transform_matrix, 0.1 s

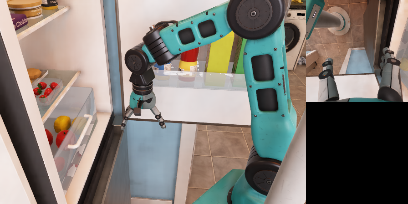R 376 139 175, -1 0 -100, 71 71 -1, 106, tips 0 -64 122, 19 63 123, 0 63 123, -19 63 123. Camera -105 516 662, 63 -55 -55, -65 -76 1
matrix: -0.705 0.709 -0.008 0.376 0.709 0.705 -0.003 0.139 0.004 -0.007 -1.000 0.175; gripper: 0.106; thumb: 0.000 -0.064 0.122; index: 0.019 0.063 0.123; middle: 0.000 0.063 0.123; ring: -0.019 0.063 0.123

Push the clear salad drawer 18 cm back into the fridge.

done
